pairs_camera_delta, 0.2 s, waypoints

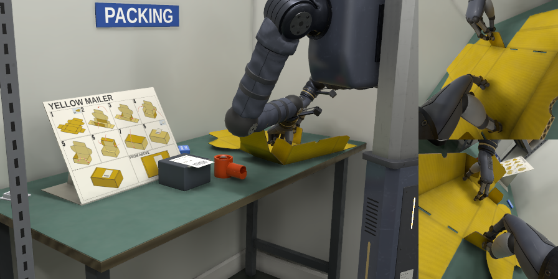R 338 -40 2000, -14 94 32, -81 8 -59, 0, tips 15 38 124, 24 49 125, 6 50 125, -10 40 61, -21 40 55. L 268 51 1810, 0 97 24, 22 23 -95, 88, tips 14 5 124, 24 -98 125, 7 -97 123, -10 -41 65, -21 -39 58. Base. Camera 486, 0 -97 -23

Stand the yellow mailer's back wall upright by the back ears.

R: position x=+9 y=-4 z=-12 rotation rx=+6.5 ry=-0.5 rz=+4.5 grip=+1 thumb thumb_x=+7 thumb_y=+41 thumb_z=-25 index index_x=-8 index_y=-23 index_z=-12 middle middle_x=-2 middle_y=-20 middle_z=-13 ring ring_x=+0 ring_y=+0 ring_z=-3 little little_x=+0 little_y=+0 little_z=-2 | L: position x=-4 y=+19 z=-2 rotation rx=-1.9 ry=-0.5 rz=-0.1 grip=-1 thumb thumb_x=+0 thumb_y=-1 thumb_z=+0 index index_x=+0 index_y=+0 index_z=+0 middle middle_x=-1 middle_y=-1 middle_z=+2 ring ring_x=+0 ring_y=+0 ring_z=-1 little little_x=+0 little_y=+0 little_z=+0 | base forward=+0 left=+0 turn_left=+0.0
